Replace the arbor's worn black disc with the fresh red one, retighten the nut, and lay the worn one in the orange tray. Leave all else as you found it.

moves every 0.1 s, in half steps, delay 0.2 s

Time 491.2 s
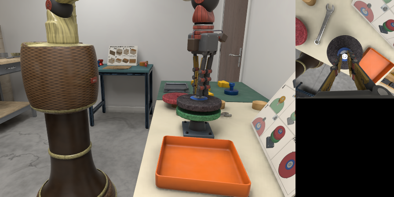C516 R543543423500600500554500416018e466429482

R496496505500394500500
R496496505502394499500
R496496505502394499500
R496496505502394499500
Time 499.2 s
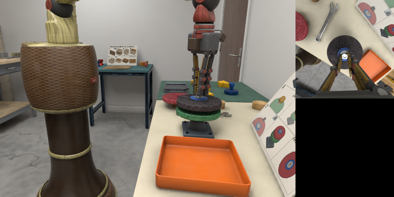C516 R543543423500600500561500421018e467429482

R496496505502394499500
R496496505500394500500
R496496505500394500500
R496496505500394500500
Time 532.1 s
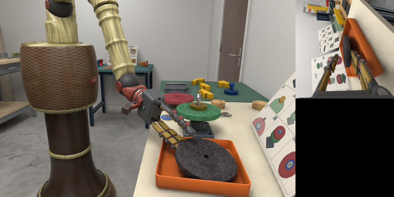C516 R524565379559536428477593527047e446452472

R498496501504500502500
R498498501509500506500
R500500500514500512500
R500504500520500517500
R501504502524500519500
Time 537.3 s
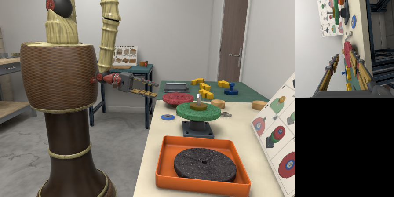C516 R506563501593517466485599507040e453446518

R498498507498498497500
R497498500
hold
hold
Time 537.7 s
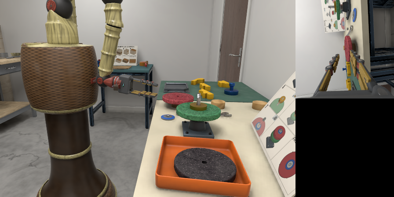C516 R506564506594512468489599504040e457453522

hold
hold
R498498497
hold
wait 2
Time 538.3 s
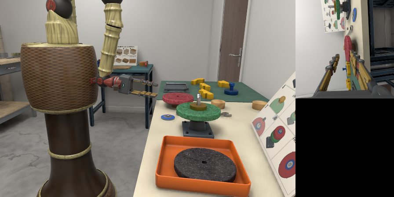C516 R506564505594512468489599504040e457453521

R511512494
R526524491500500497500
R530528490
R530524490499500498500
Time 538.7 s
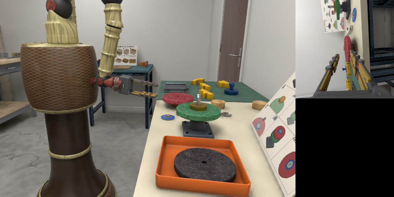C516 R507565505594512468489599504040e457454521

R527512490
R526500491
R521492492
R517488492
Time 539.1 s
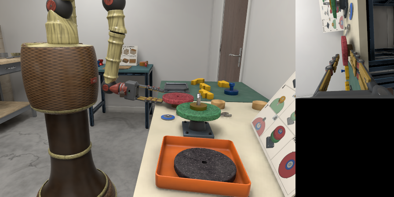C516 R515571503594510468491600503040e459460521

R509490496
hold
hold
R497498500500500500469
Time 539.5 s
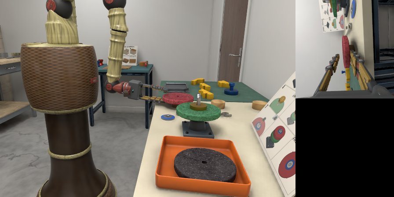C516 R519569501594510468491600503040e460459521

hold
hold
hold
hold
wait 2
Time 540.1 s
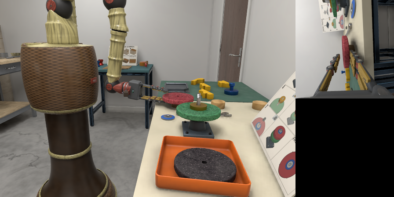C516 R519570501594510468490599503032e460459521

hold
hold
hold
R497492500
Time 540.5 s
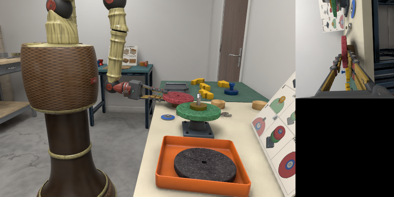C516 R519570501594510468490599503020e460459521

R498478497
R499460496
R500450487500502497500
R501446474499504496500
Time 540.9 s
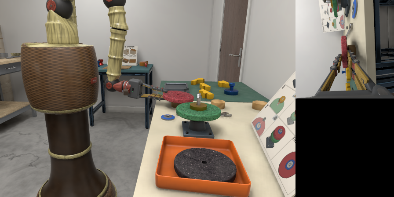C516 R519566501594511468489599503020e459454521

R505442454496506495500
R508438437496510495500
R508436424499512496500
R509438418499512496500
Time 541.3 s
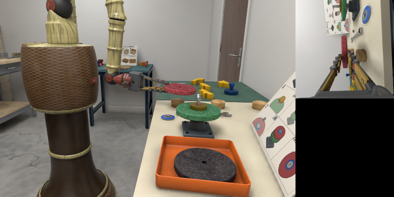C516 R520554492593509464491600503020e456444517

R509442416498512494500
R508450411498514494500
R509456408496514495500
R510462407496514495500
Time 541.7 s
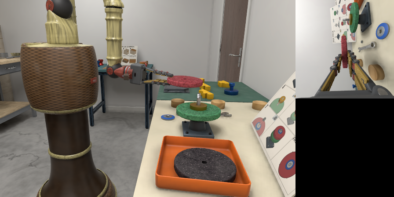C516 R523542473589506455494600503020e452434509

R510470407496514495500
R510480407496516495500
R508490411498514494500
R508502417499514496500
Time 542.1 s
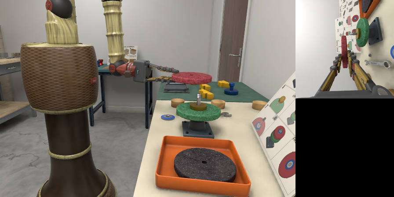C516 R525537455585503447497600501020e450432503

R506506431498512497500
R504510449498508497500
R501516472499506498500
R499520488
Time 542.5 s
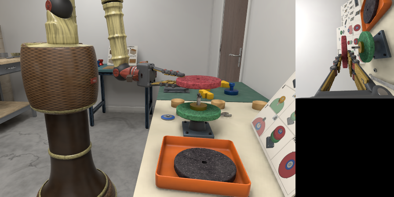C516 R528538438580500440500600500020e450436497

R498512501
hold
hold
R498496504499500498500
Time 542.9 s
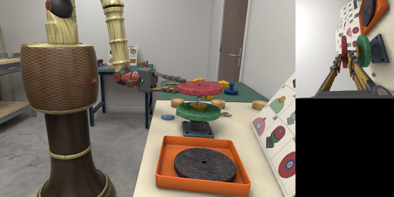C516 R528542435579500438500600500020e451441495

R498496501
hold
R500500503
R500506503498500501500
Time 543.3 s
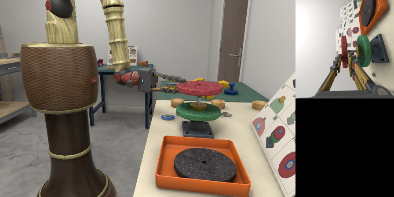C516 R528542435579500438500600500020e451441495

R500508503
R500506503
R500504503
R498504501
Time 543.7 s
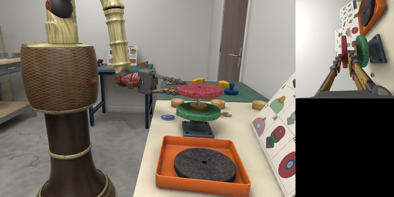C516 R528545435579500438499600500020e451443494

R498506501
R498508501
R498508504
R500506503
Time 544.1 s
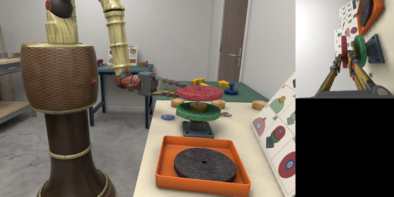C516 R528546434579500438499600500020e452445494

R498506501
R498506501
R498506501
R498508501
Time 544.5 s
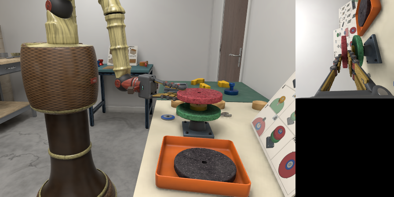C516 R528549435579500438500600499020e452448493

R500506503
R500492503
hold
hold
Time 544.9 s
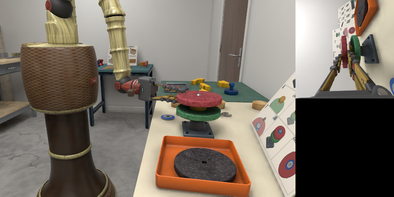C516 R528551435579500438499600500020e452450493

hold
R498496501
hold
R498498501
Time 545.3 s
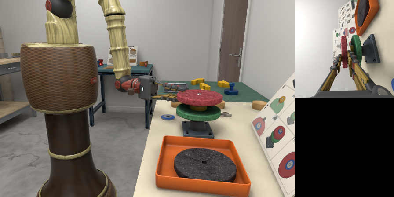C516 R528550435579500438499600500020e452448493

R497500502
R497504502
R497506502
R498506504
R498506504
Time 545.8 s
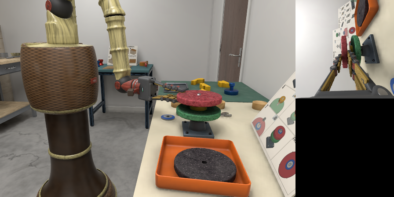C516 R528551435579500438499600500020e452450493

R497504502
hold
hold
R498496504500500500510
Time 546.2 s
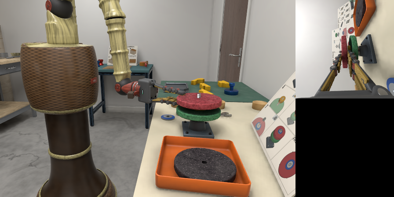C516 R528553435579500438499600500020e453452493

R498496504500500500508
hold
hold
hold
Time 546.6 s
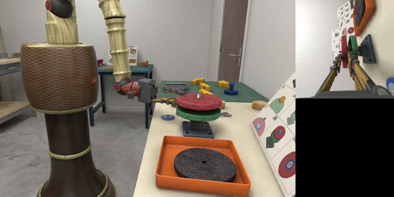C516 R528553435579501439499600500020e453451493

hold
hold
hold
R498498501
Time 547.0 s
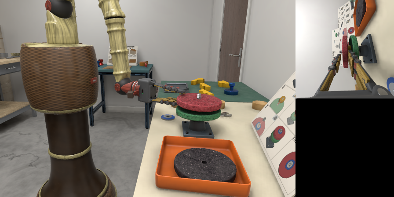C516 R528553435579500438499600500027e453451493

R498496501
R498494501
hold
hold
R496496505
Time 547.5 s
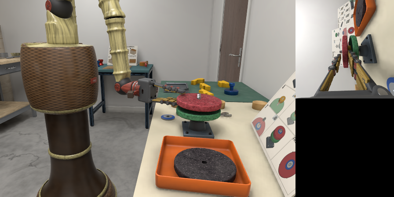C516 R528553435579500438499600500027e452451493

R493496508
R485498514
R479498518
R472498523
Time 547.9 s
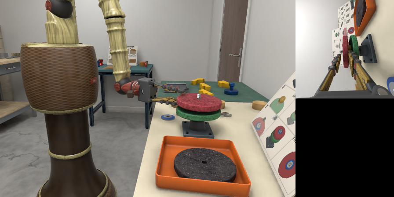C516 R528553435579500438499600500028e452451493

R471494524
R479496518
R490496507
hold
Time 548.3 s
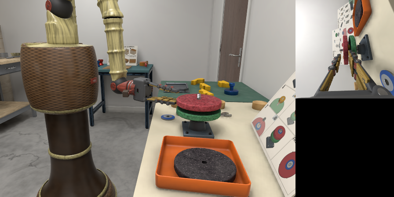C516 R522553439579501438499600500028e451450494

hold
hold
hold
R498494504
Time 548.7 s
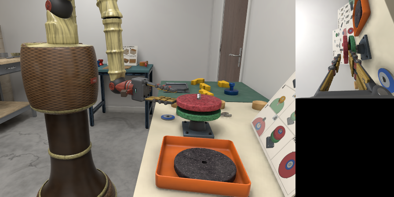C516 R521553440579500438499600500028e451450494

R499494506
hold
hold
hold
R488498511504500505540
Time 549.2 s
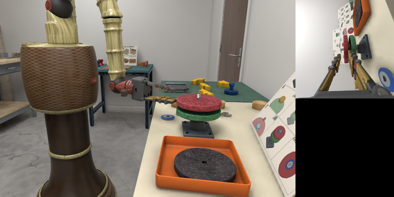C516 R521553441579500438499600500028e451450495

R480500520507500510540
R484502522513500518540
R490504520518500524540
R492506519520498527540
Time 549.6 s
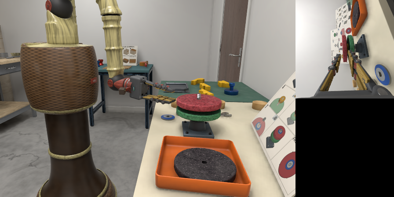C516 R519554443579507439494600504028e450447495

R493508520522498529540
R493508518522498529500
R493506518522498529500
R494508519523496528500
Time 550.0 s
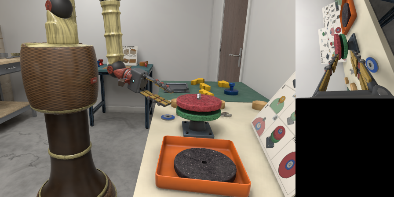C516 R517556447575532442473595518048e449433498

R498506517523496528500
R498506514523498530500
R500506513523498530500
R498508514523498530500
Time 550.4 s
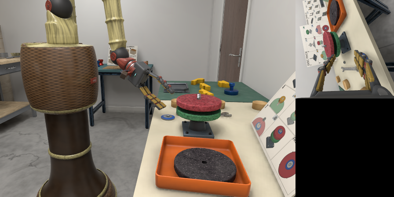C516 R516558450567556451454583532069e447420500

R500506513522500529500
R501504512522500529500
R501506512523498530500
R503506510523498530500
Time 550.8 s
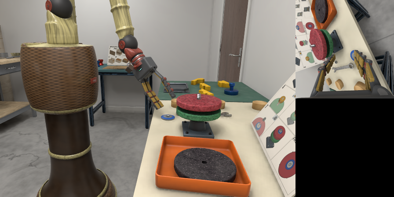C516 R516561453552577463437564544069e448411501

R504506509522498529500
R506506508522498529500
R505506506523500530500
R506506505522500529500
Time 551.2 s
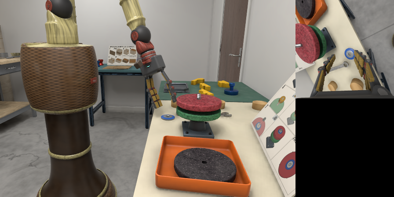C516 R518563455531593479423537552069e452409500

R509504506522498529500
R509504506520498527500
R508506504516500525500
R504516505510500517500
